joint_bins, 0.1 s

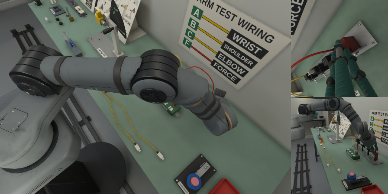R joints -28 80 72 64 46 56 -106, 676 -231 104, 64 24 -73, 0 -95 -31, 23. Torso joints 810. Base. Camera 231 -270 706, 33 36 -87, 75 -67 1

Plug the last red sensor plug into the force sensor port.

131 120 124 130 119 122 142 47 128 128 128 128
